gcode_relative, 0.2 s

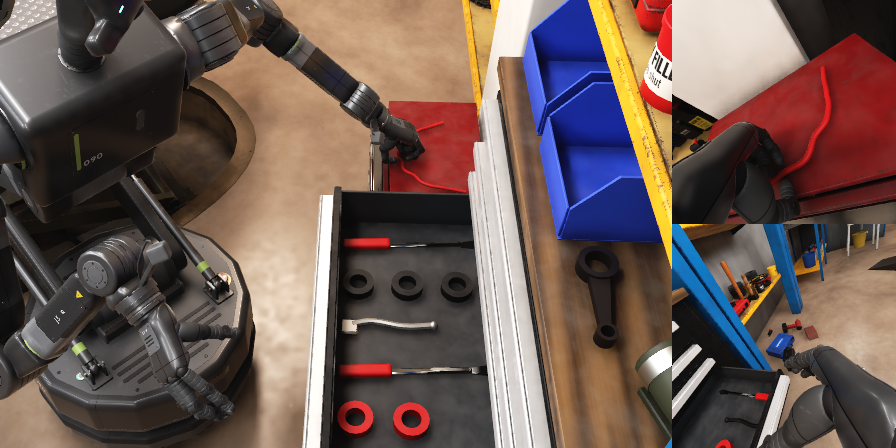R 557 -97 756, 51 61 -60, 71 -70 -10, 96, tips 15 -12 123, 21 106 124, 4 106 125, -13 107 122, -28 104 102. L 180 679 388, 0 0 -100, -52 -85 0, 10, tips 18 -29 106, 18 -64 108, 6 -43 74, -10 -40 66, -22 -39 59. Camera 1092 -391 1740, -48 45 -75, 68 73 0

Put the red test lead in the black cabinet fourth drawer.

T2 G91 G1 X0.0 Y0.0 Z0.0 A0.0 B0.0 C0.0 S2.6
T2 M100 (thumb) 0.0 -3.5 0.0
T2 M100 (index) 1.1 3.5 0.0
